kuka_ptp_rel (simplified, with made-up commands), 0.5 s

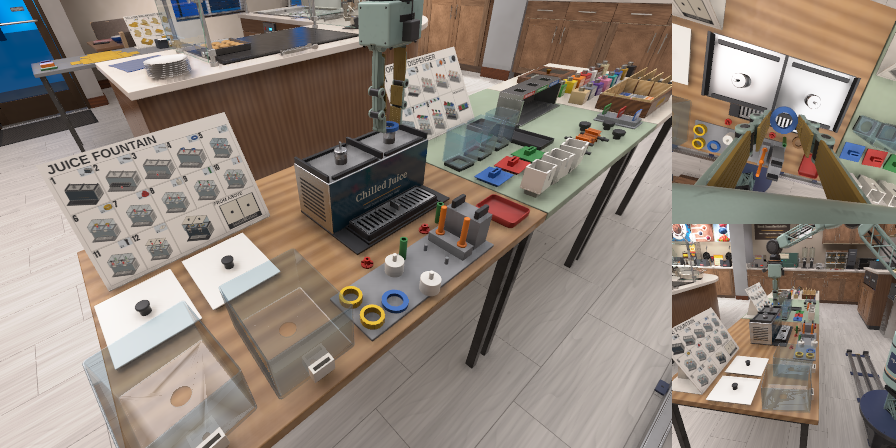R joints 34 42 73 1 66 -17, 785 -501 255, -1 2 -100, -29 -96 -1, 53. Torso joints 23. Base. Camera 518 269 558, 39 -69 -61, -89 -45 -6

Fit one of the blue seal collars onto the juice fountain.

PTP_REL {A1 2.39, A2 5.51, A3 -9.10, A4 -0.41, A5 3.70, A6 5.27}
GRIP(43.9)
